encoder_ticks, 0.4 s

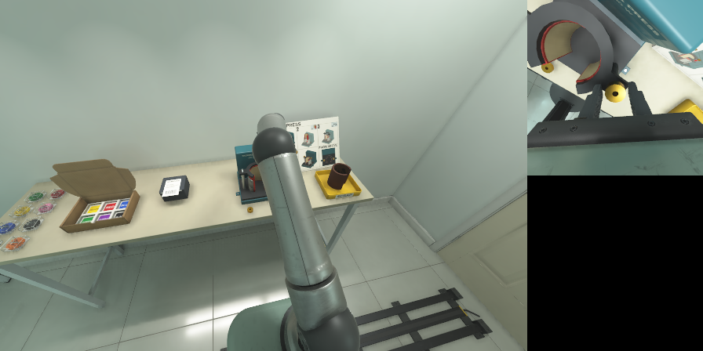R joints -12 48 -29 71 23 67 120, 675 -50 177, 0 0 -100, 67 -74 0, 38. Torso joints 586. Base. Head -11 43. Camera 14 134 742, 72 -14 -68, -20 -98 0
1915,2590,1718,2851,2308,2810,3409,38,586,0,0,2048,1918,2538

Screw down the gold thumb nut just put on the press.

1990,2568,1854,2851,2201,2792,2850,38,586,0,0,2048,1919,2537
